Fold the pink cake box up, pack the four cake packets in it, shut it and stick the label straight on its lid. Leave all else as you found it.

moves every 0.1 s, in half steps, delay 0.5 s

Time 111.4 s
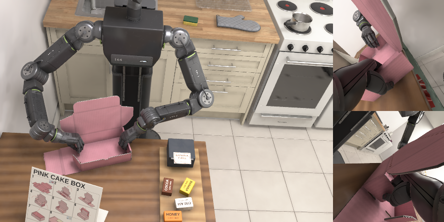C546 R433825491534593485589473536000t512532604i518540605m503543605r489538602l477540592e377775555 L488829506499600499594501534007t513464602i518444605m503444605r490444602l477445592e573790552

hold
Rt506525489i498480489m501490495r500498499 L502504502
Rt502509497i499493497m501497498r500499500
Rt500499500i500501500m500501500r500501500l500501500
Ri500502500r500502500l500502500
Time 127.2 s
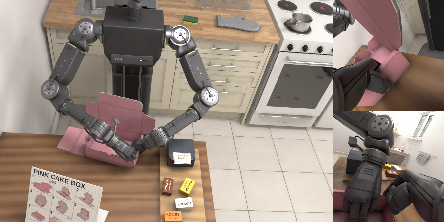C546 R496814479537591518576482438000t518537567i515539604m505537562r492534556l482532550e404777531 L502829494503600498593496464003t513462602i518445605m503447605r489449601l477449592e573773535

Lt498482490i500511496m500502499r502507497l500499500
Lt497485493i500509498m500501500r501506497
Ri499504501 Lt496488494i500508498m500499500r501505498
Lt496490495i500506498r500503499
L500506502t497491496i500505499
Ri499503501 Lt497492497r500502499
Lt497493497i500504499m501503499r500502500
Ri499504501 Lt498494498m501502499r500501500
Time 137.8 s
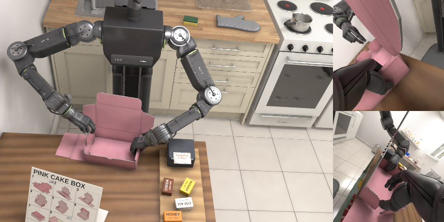C546 R442811507517598500595483473032t513516604i520561605m505561605r492534556l482532550e363755564 L502829497500600500597500477003t513466603i516450605m503451605r490451601l477453592e578774538

R510530501500496500500t502517493i499490497m500490497r500500498l500501498
R510522501500494500500t504530483i498482493m499483492l501501498
R510518501500494500500t504526485i498485494m499485493r500500498l501501498
Rt503522487i498487495m499486493r500500498l501501498
R506512502m501485493r500500498
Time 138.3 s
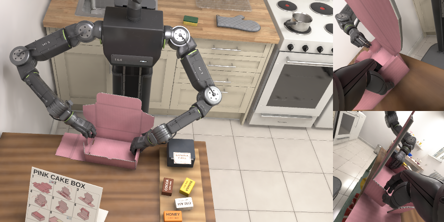C546 R443819507517598501596483475009t513531602i519553604m505552603r492534554l482533549e365760563 L502829497500600500597500477003t513466603i516450605m503451605r490451601l477454591e578774538

R504508504t504523486i498485494m499484492r500500498l500500498
Rr500500498l500500498
Rt505523486m499484491r500500498
Lt501469482i500521490
Lt499484493i501510496m500504498r500501500l500501500
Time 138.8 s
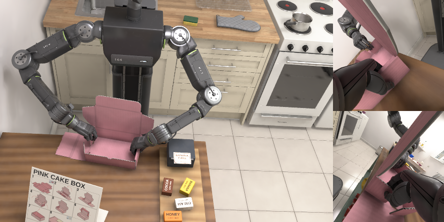C546 R445824507518598502596483479000t513538600i518547603m507548603r492534551l482534546e367763561 L502829497500600500597500477003t513466603i516450605m503451605r490451601l477453591e578774538

Rr500501499l500501499 Lt500501500i499500500m500500501r500499500l500499500
Li499499500m500499500
Lt500501500i499498500m500498500r500498500l500498500
Lt500501500i500498500m500498500r500497500l500497500
Rt506524486r499501499 Lm500498500
Lr500499500
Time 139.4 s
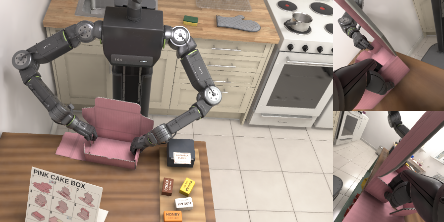C546 R445824507518598502596483479000t512538600i516547603m505547603r492534549l482534544e368764561 L502829497500600500597500477003t513466603i517450605m503451605r490451601l477453591e578774538

L502498502t499501499i499500499m500499499r500501500
R502506502500498502500 Lr500503500
R502510500504498500500
R504512498506496500500 Lt500504501i502499500m500501500r499498501l500496500
R504516498508496498500m499484490r500501500 Lt501497500i502502500r500499501l500499500
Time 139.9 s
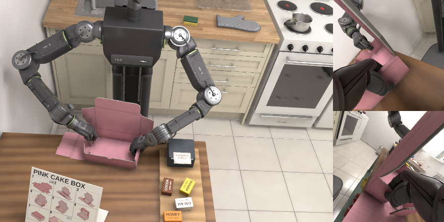C546 R445824507518598502596483479000t512538600i515547603m505547603r492535548l482535543e368764561 L502829497500600500597500477009t513469604i516447605m503448605r490449601l477451591e578774538

R504518496508496500500 Lt502486496i501507498m500503499r500501500l500497500
R504520496508496500500 Lt503476490i500513496m500506498r500503499l500501500
R502520494508498500500t505524485m500485492 Lt502481491i500511496
Lt502486494i500508498l500503500
Lt501491497i500506499m500503500
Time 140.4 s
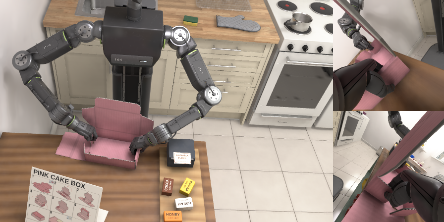C546 R445824507518598503596483480000t512538600i515547603m505547603r491535547l482535543e368764561 L502829497500600500597500477012t512471603i516445605m503446604r490449601l477449591e578774538

R500518498 Lt503481490i500512496m501506498r500502500
Lt505471482i499518492m501508496r501503499
Lt505470481
Lt505469481i500519492m500509496r500503499l500501500
Lr500503499
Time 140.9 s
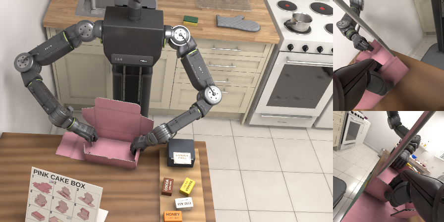C546 R446825506519598509597483482000t513538600i515547603m504548603r491536547l482535543e370766559 L503829497500600500597500477004t513465602i517448604m503449604r489450601l477448592e578774538

hold
Lt502469480
hold
hold
Rt503517491i502488495m500489495 Li492519491
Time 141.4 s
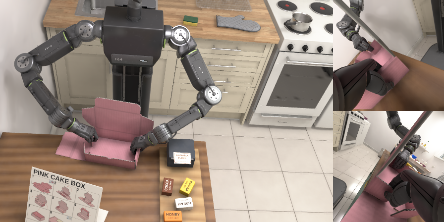C546 R446825506519598509597483482000t513538600i515547603m504548603r491536547l482535543e370766558 L502829497500600500597500477003t513465602i517449604m504450604r490450601l477450591e578774538

Rt501505498i501497499m500496499
Rt500499500i499501500m499500500
Rt500498500m499501500 Li502518492m501509496
Rt500499500i499502500m500501499
Rt500499500i499502500m500502500
Rt500491502i500508501m501507500r500500501l500500501
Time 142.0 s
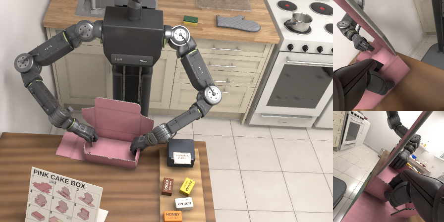C546 R446825506519598509597483482000t513538600i516547604m505548604r491536547l482535543e370766558 L502829497500600500597500477003t516466603i522449605m503451604r490452601l477451591e578774538

Rt500486503i502509501m501508501r500500503l500498504
Rt500486503i502506501m501506501r500499504l500499503 Lt502470481
Rt500492503i503503501r500498506l501498504
R500496502t500497501i503501500l501499503
R502490504
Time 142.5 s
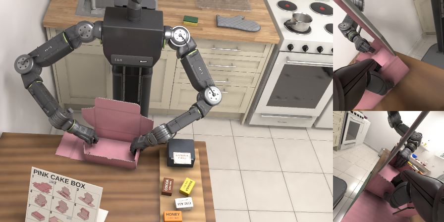C546 R446827506519598509597483482002t513535600i515550604m504551604r491536547l482535543e370767558 L502829497500600500597500477003t514465602i514450604m503450604r490451601l477451591e578774538

R502484504t500499500r500500502
R502486504t500499500l500500501 Lt501470482i503519492
R502482502l500500501
R498454494e492478492
R499424478t500503500i500498500m500497500
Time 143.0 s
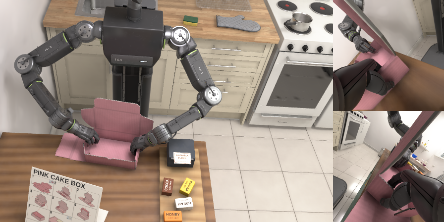C546 R446827506519598509597483481025t513521604i519558605m505558605r491534554l482533548e370767558 L502829497500600500597500477003t514465602i514449604m503450604r490451601l477451591e578774538

R509414446502508498500t500504500i500497500m500495500 Lt500470481
R527422417506514498500t500504500
R548440393510520497500t500504500i500497500m500495500
R569456386512520499500t500503500i500497500m500495500
R592478393516516499500t500503500i500497500m500495500
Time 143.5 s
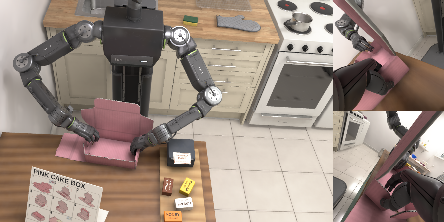C546 R446822505519598509597483481026t513520604i520558605m505558605r491534555l482533550e369765558 L502829497500600500597500477003t514465603i515449605m503450604r490451601l477451591e578774538

R614494404520508501500t500504500i500497500m500496500e617520391
R629508415522502501500i500497500e637516390 Lt499470482i501520491
R637514422524500501500t500504500i500496500e652508397
R636522434522498501500e657504413
R629530449518498501500t500504499i500499500m500498499 Lt498470481i496517492
